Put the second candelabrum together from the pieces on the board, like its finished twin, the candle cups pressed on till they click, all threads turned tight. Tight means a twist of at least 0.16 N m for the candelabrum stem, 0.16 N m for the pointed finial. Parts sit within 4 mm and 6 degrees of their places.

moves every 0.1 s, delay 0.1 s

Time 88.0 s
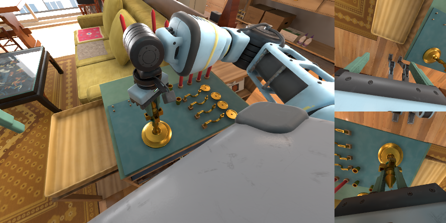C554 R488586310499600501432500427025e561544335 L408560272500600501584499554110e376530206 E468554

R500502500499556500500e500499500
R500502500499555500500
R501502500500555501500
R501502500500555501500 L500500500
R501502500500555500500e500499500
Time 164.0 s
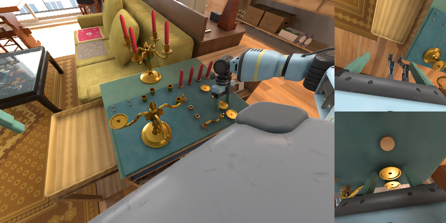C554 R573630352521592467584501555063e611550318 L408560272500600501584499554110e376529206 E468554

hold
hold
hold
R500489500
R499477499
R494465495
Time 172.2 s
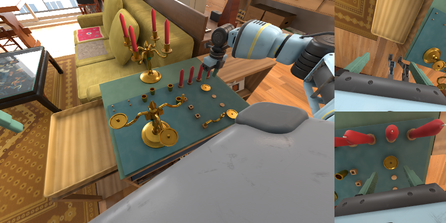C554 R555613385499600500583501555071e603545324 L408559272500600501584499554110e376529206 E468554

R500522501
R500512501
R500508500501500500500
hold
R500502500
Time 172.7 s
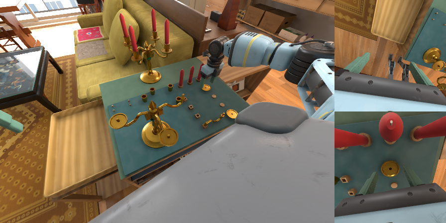C554 R555622385499600501583500555071e601549324 L408559272500600501584499554110e376529206 E468554

R499500500
hold
hold
R500500500
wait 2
R501508500500500501500
R501515500
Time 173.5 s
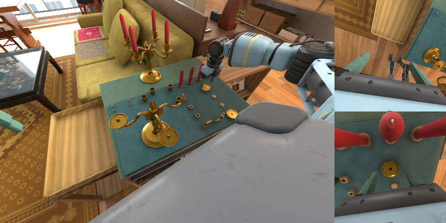C554 R555623385499600501583500555071e601550324 L408559272500600501584499554110e376529206 E468554

R501518500
R500515500
R500509500
Re498497501
hold
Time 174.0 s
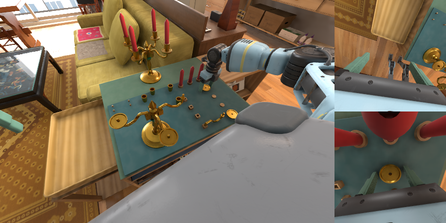C554 R555630385498600501583501555071e600552325 L408559272500600501584499554110e376529206 E468554

R500500500500501500473
hold
R500500500500500500500
hold
hold
hold
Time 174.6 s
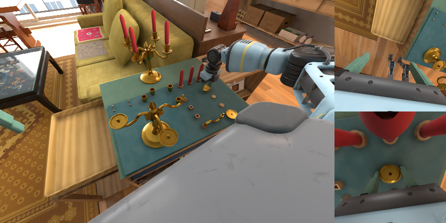C554 R555631385498600501584501555054e599552325 L408560272500600501584499554110e376529206 E468554

R500489500
R499477499
R498465498
R496457496
R493452491
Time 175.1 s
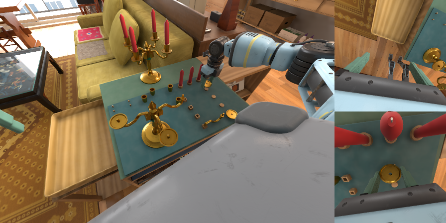C554 R555619385498600501584501555054e601549324 L408560272500600501584499554110e376529206 E468554

R490452486
R486454481
R483457476499500501500e505485498
R479463471
R477468467
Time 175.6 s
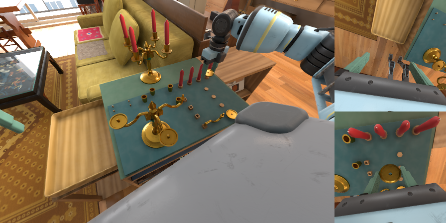C554 R548595375498600501584501555054e606542322 L408560272500600501584499554110e376529206 E468554

R474473463
R472478461499499501500
R470481460
R470484459498500501500
R470485459e488492507
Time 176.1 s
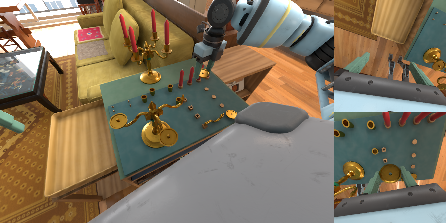C554 R534582354497600501583502555054e606538322 L408560272500600501584499554110e376529206 E468554

R470486459e486491508
R470485458e483492509
R470486458499500501500e480493510
R471489461e479492510
R475495465499499501500
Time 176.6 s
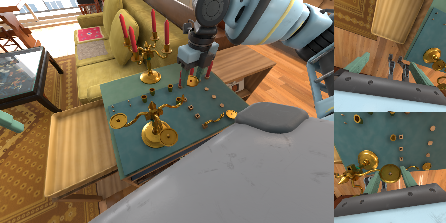C554 R519574332496600500583504555054e598534326 L408560272500600501584499554110e376529206 E468554

R485503478
R494510492
R499511499
R500507500
R500504500
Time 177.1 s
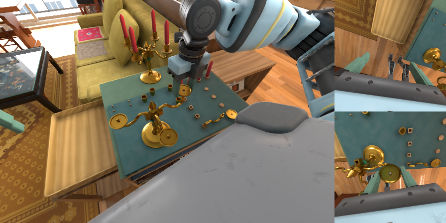C554 R513577324495600499583505556054e592534329 L408560272500600501584499554110e375529206 E468554

hold
hold
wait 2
R500504500
R501508500
R501508500
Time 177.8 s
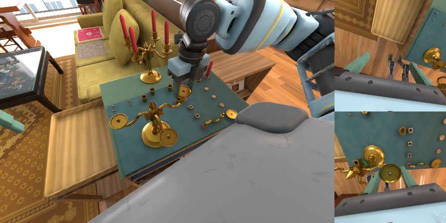C554 R513578324495600499583505556054e593535329 L408560272500600501584499554110e376529206 E468554

R500507500
R500507499
R500508499
R500508500
R499508500
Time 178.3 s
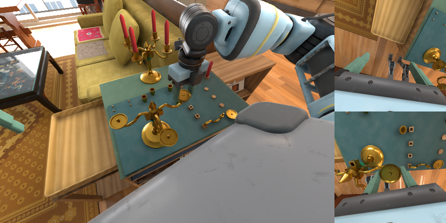C554 R513582324495600499583505556054e593537329 L408560272500600501584499554110e376529206 E468554

R500505500
hold
hold
hold
R500500500500500499514
hold
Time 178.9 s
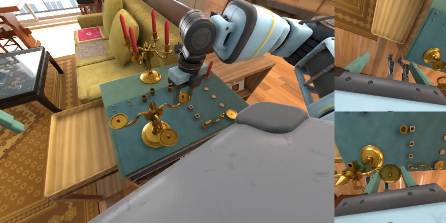C554 R513585324495600499583505556054e593538329 L408560272500600501584499554110e376529206 E468554

hold
hold
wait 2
R499490500
R498480501
R493476506
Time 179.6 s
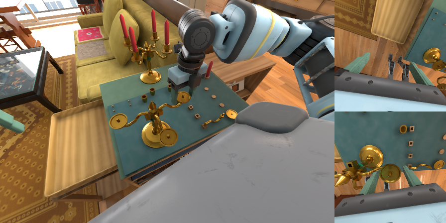C554 R513583324496600499583504556068e593537329 L408560272500600501584499554110e376529206 E468554

R487481511500500500495
R477500519e478494507
R469520525501501499496e471502509
R466530528
R466531527500500499496
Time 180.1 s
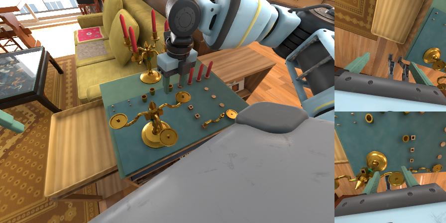C554 R504580331496600499583503555059e583534332 L408560272500600501584499554110e376529206 E468554

R467532528
R467532528501500500496
R466532528502500500500
R466531528502500500496e462512500
R466531528501500500500e459511498
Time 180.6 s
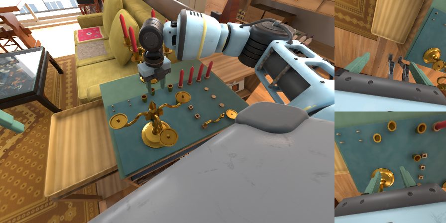C554 R485596346498600499583502555051e563542335 L408560272500600501584499554110e376529206 E468554

R467532527501500499497
R470534525
R475534521
R485527513
R494520505
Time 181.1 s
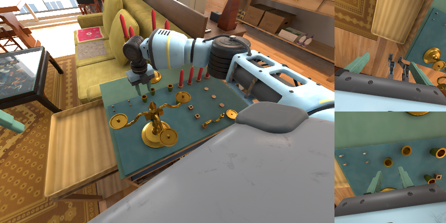C554 R469613359499600500583501555044e541550331 L408560272500600501584499554110e376529206 E468554

R499512501
R500508500
hold
R500502500
hold
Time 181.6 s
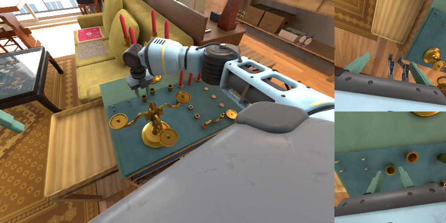C554 R467619360499600500583501555044e538553330 L408560272500600501584499554110e376529206 E468554

hold
hold
R501509501
R501517501
R501521500
R500517500
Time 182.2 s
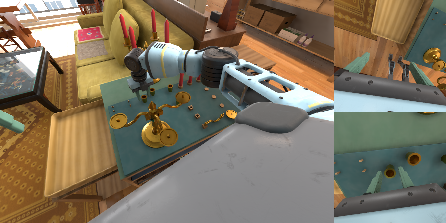C554 R467624361499600500583501555044e538555330 L408560272500600501584499554110e376529206 E468554

R500511500
hold
hold
R500500500500500500473
R500500500
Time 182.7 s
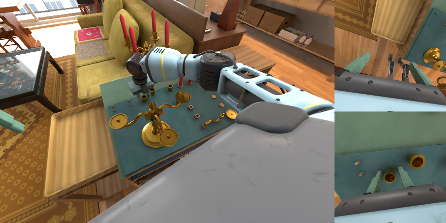C554 R467628361499600500583501555043e537558329 L408560272500600501584499554110e376529206 E468554

hold
hold
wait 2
R500490500e500491503
R500478499
R499465497
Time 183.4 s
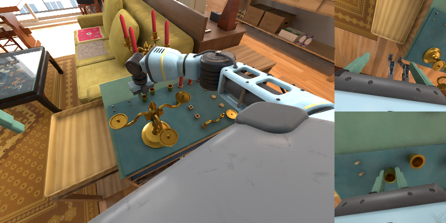C554 R467627360499600500583501555027e537557329 L408560272500600501584499554110e376529205 E468554

R498457492
R498453485
R497455478
R496458470500500499500e505477503
R495463464e502478502
